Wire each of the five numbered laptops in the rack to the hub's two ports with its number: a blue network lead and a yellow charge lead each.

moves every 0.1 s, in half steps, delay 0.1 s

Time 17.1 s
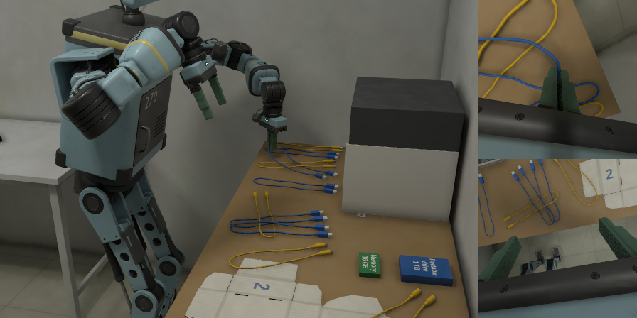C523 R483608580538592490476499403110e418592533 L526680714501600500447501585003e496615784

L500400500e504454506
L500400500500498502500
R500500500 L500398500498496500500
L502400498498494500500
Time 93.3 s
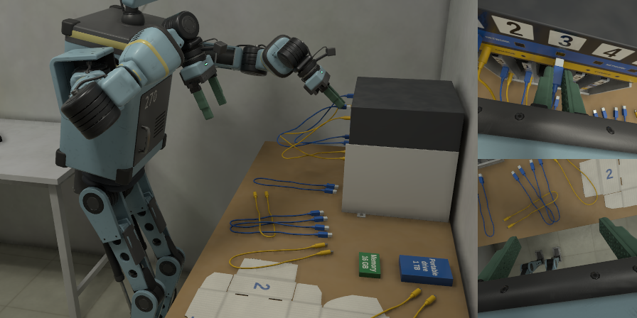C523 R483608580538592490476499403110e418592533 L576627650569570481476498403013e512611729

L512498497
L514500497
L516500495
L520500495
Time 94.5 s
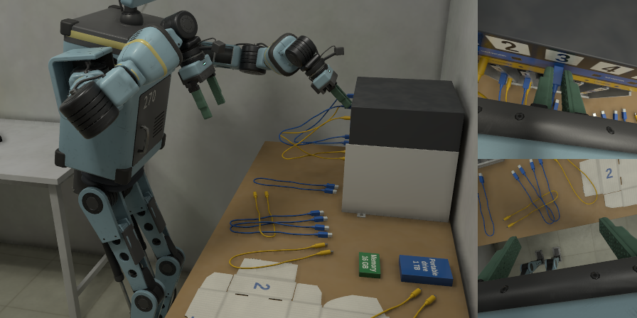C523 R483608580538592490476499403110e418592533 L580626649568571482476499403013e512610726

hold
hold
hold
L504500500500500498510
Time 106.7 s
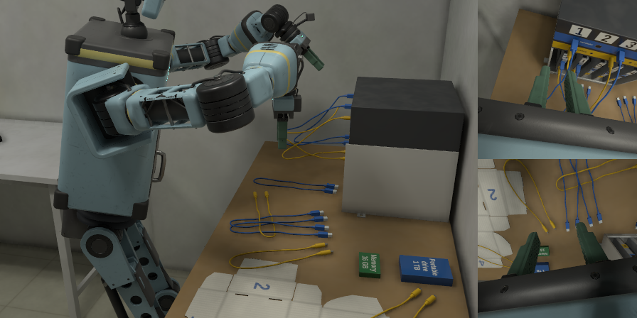C523 R523636574501600500502500600030e491583504 L564607692570569483477500403022e475608745

R484600503e504544494
R484598503502498500500e504542496
R484598501e504542498
R484600501500498500500
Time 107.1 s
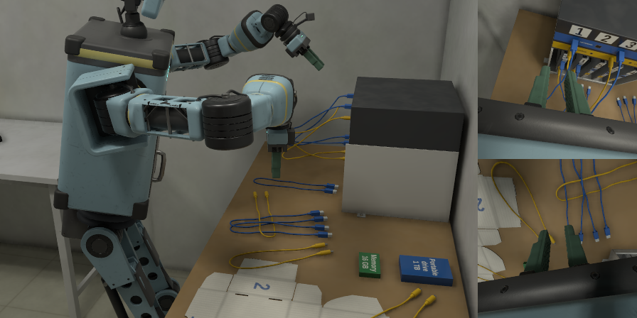C523 R520655574500600500501500600022e492593503 L564608692570569483477500403022e475608745

R486596503500498500500
R486598503
R488598501
R494586500
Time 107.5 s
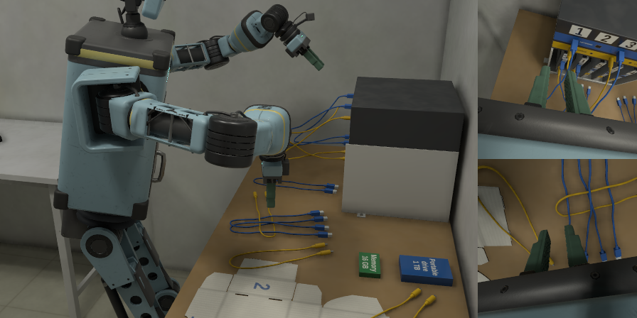C523 R517676574500600500500500600022e493603504 L564607692570569483477500403022e475608745

R496570500e505528510
R498540500
R500512500500498500500
hold
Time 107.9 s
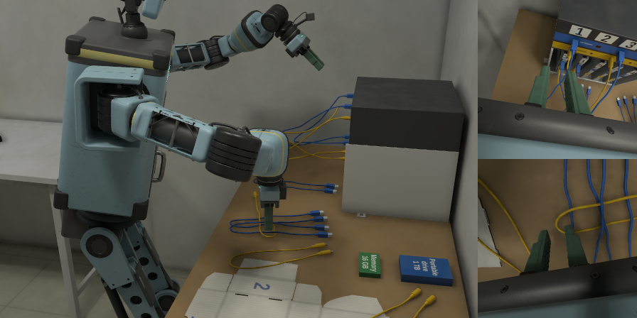C523 R516688574500600500500500600022e494607506 L564607692570569483477500403022e475608745

hold
R500500500
hold
R498512500
R498534498502502500500
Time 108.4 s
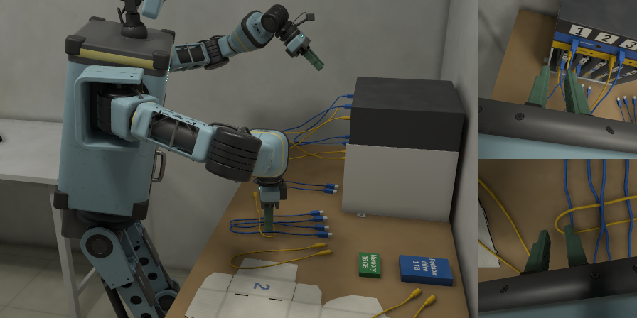C523 R517688575500600500499500600022e494608506 L564607692570569483477500403022e475608745

R496548498
R498546498
R498532500
R500516502
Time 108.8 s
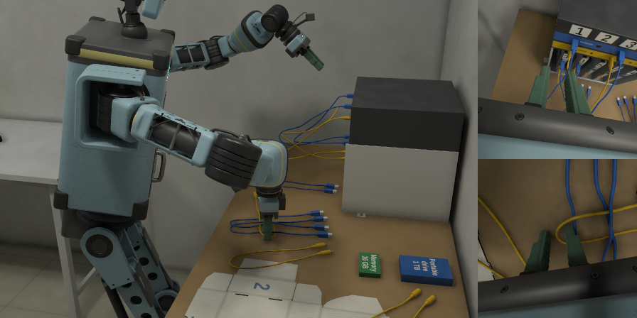C523 R516696574500600501500499600022e493612506 L564607692570569483477500403022e475608745

hold
hold
hold
R500510502
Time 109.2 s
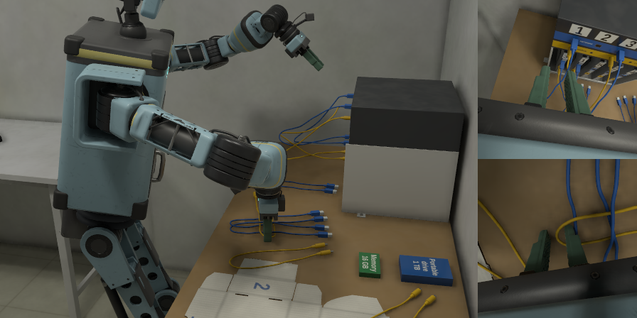C523 R516696574501600501500499600022e493612506 L564608692570569483477500403022e475608745

R500506502
R500504502
hold
hold
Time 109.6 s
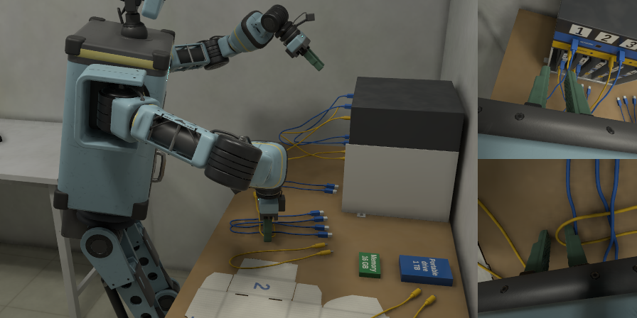C523 R516696574500600501500499600021e494612506 L564607692570569483477500403022e475608745

hold
R500504502500500500479
hold
R500504500
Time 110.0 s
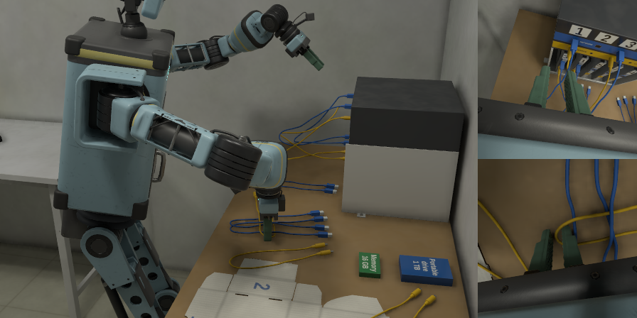C523 R516696575501600501500499600003e494612506 L564607692570569483477500403022e475608745

hold
R500500498
R500478498
R500452500
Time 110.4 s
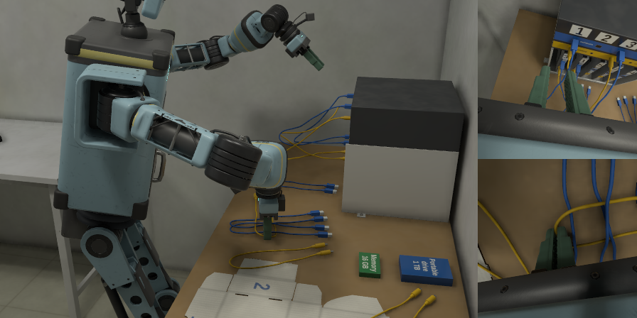C523 R516693574500600501500499600003e493611506 L564608692570569483477500403022e475608745

R500434500
R500428500
R500426500e497458490
R500426500e497456492
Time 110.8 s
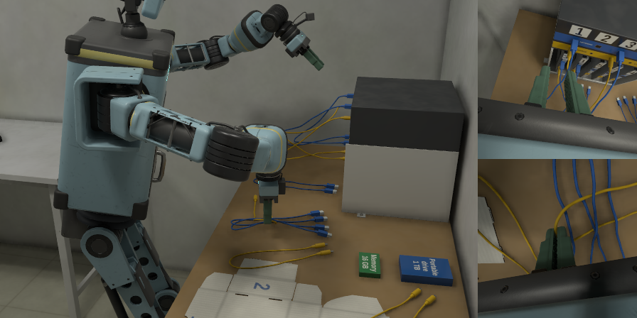C523 R516678574501600501500499600003e492604503 L564608692570569483477500403022e475608745

R500426498
R500424500
R500428500
R500428500
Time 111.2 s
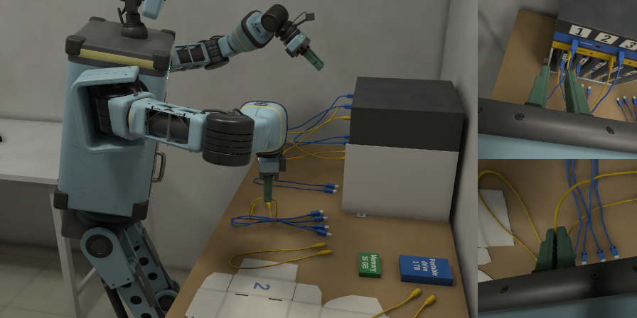C523 R516662574501600501500499600003e491596502 L564607692570569483477500403022e475608745

R500426500
R500426500
R500428500e494462500
R502428500e494460502
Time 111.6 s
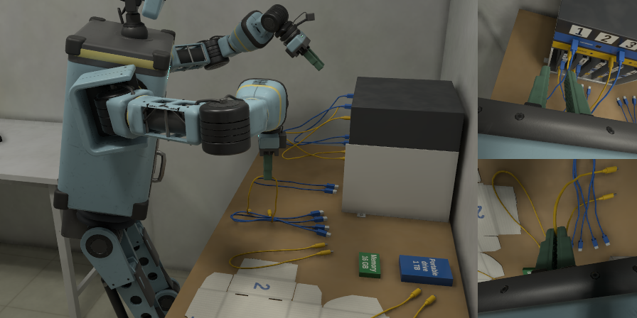C523 R515648574500600501500499600003e490589501 L564607692570569483477500403022e475608745

R502426500
R500428500
R500428500
R500426500
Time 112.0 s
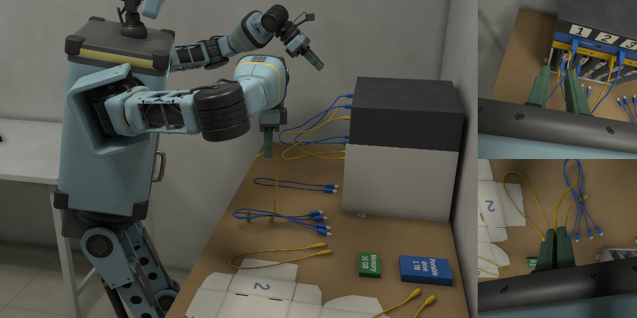C523 R515632574500600501500499600003e488582501 L564608692570569483477500403022e475608745

R500426500
R500428500e495464508
R500436500e495466508
R500446500e497472508
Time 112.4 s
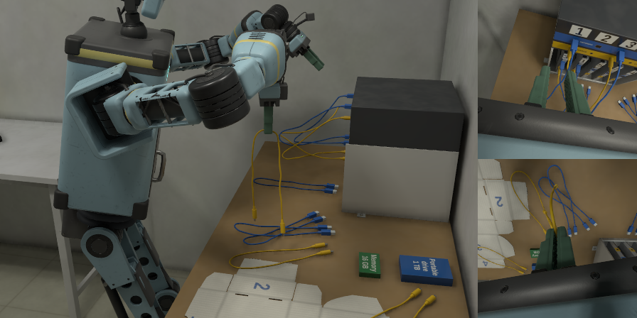C523 R515615574500600501500499600003e487575503 L564607692570569483477500403022e475607745

R500470500
hold
hold
hold
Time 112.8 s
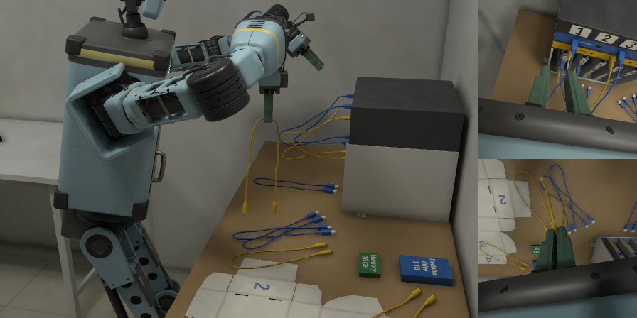C523 R515612574500600501500499600003e487573503 L564607692570569483477500403022e475608745

hold
hold
hold
hold
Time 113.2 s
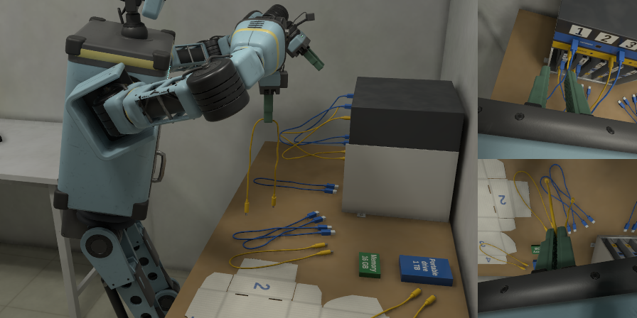C523 R515613574500600501500499600003e487573503 L564607692570569483477500403022e475608745

hold
hold
hold
hold
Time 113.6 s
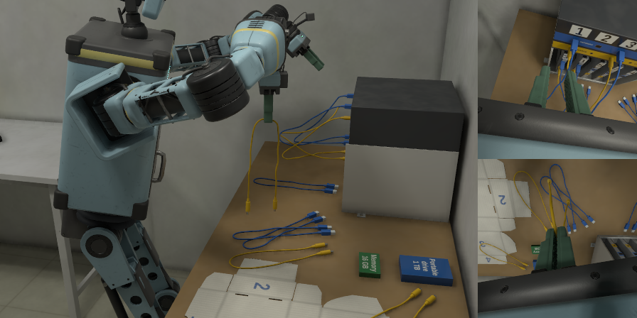C523 R515613574500600501500499600003e487573503 L564607692570569483477500403022e475608745

R502508502500504500500
R504516506502510500500
R509520509504520500500
R511516513506528500500
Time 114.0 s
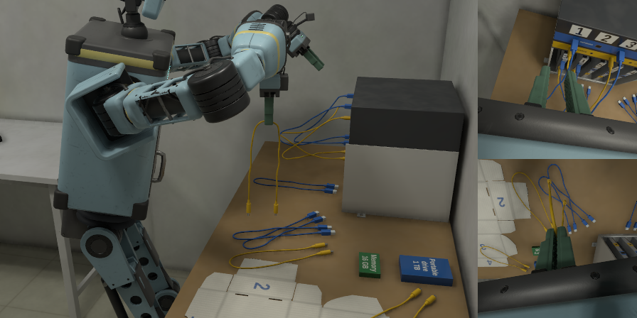C523 R516615575500600502507498600003e488574503 L564607692570569483477500403022e475608745

R515510517506532500500
R520502523506534498500
R524500528506534498500
R528500530506534498500
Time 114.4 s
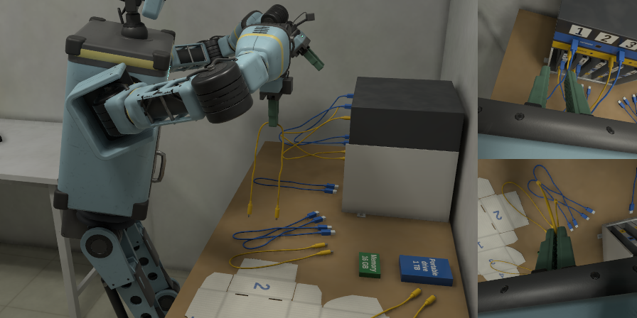C523 R521617581502600507534492594003e490574506 L564607692570569483477500403022e475608745

R532500534508536495500e514490523
R535500540506536496500e516486529
R539500543506534496500e520490535
R541500545506534496500e523492538
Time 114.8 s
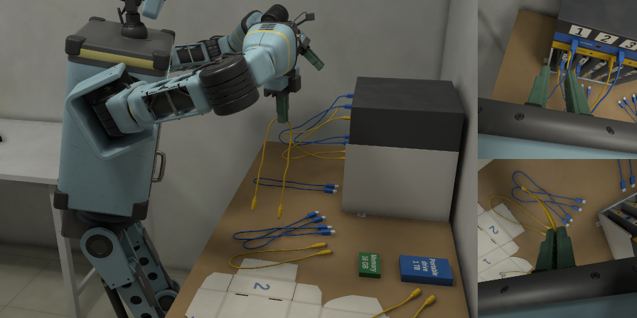C523 R529616589507599511557487581003e494572512 L564607692570569483477500403022e475608745

R543500545506534496500e523494540
R543500547506534494500e521490543
R543500547506534494500
R543500547506534494500
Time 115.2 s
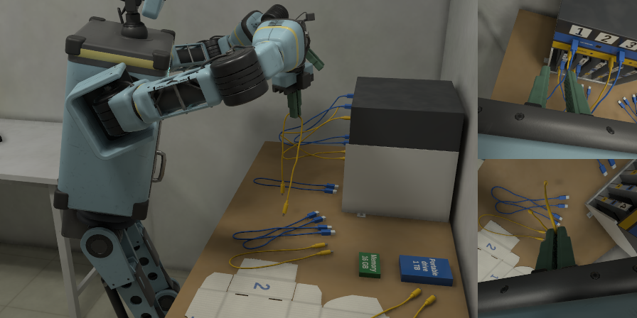C523 R538617599514598512575482563003e498571521 L564608692570569483477500403022e475608745

R543500545504534494500
R543500545503536492500
R543500547503536492500
R543498547504534494500
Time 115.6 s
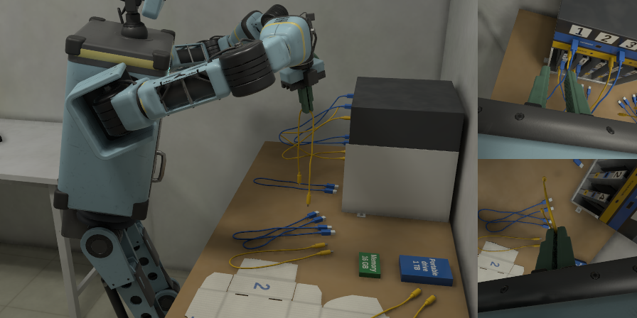C523 R546616608521597510587477544003e502569533 L564607692570569483477500403022e475608745

R541500543504534494500e510486557
R537500539501534492500e508488556
R533498536501534492500e508492556
R530500532501534492500
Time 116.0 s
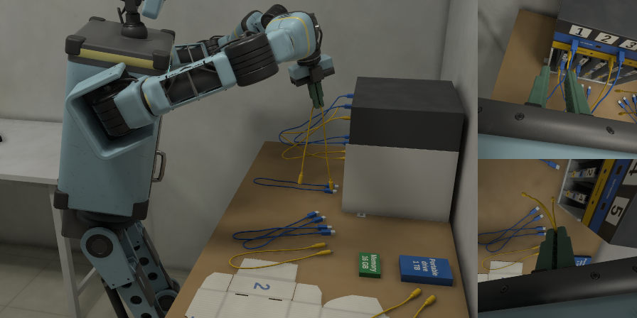C523 R555616618528596505594472517003e504568545 L564607692570569483477500403022e475608745

R528498526501534492500
R524500524499534492500
R519500519499534492500
R513498515499530492500
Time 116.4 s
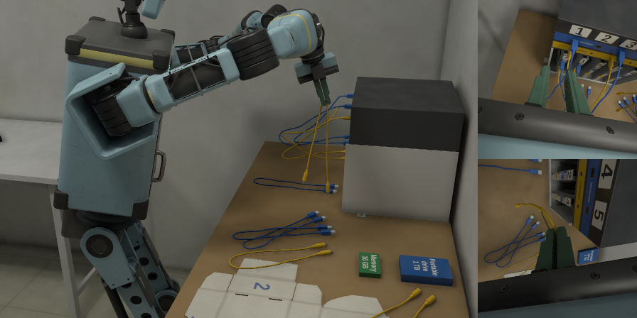C523 R559616622533594499594467496003e505567555 L564608692570569483477500403022e475608745

R509498509500522494500
R506504506500514498500
R500526504500508500500
R496550502e506514502
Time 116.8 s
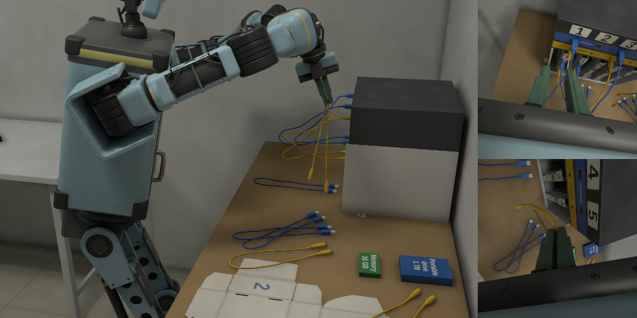C523 R560620624535594494592465484003e505568559 L564607692570569483477500403022e475608745

R492568503e508520495
R486574503e510526493
R468580504e510528493
R449580510500500502500e508524493
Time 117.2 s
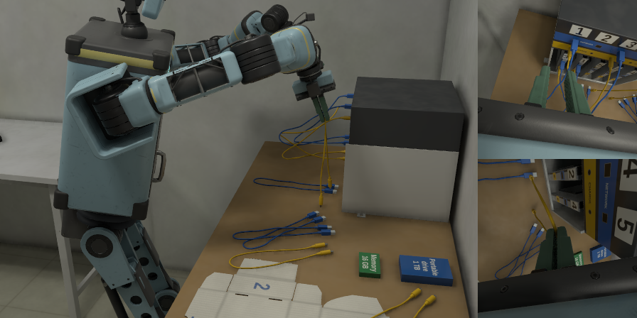C523 R557634624535594494592465484003e507573558 L564607692570569483477500403022e475608745

R429570513500498504500e506516496
R415562514500500506500e504512498
R411552516500500506500
R411552516500500506500
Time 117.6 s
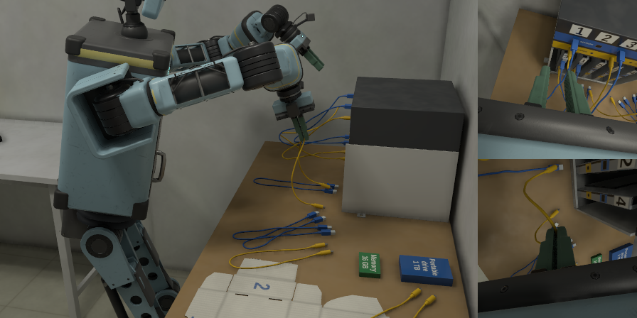C523 R540647628532595495593468484003e508576557 L564607692571569483476500403022e475607745

R413560516501500508500
R415562516503500508500e505522518
R417566514503500508500e506524522
R421566514501500510500
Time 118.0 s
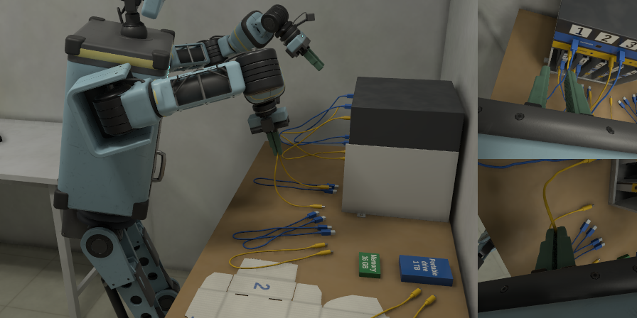C523 R522661631527596496595473484003e509580561 L564607692570569483477500403022e475608745

R423572513501500510500
R427574515503500510500
R433580513503500510500
R443576510503500510500e502550526
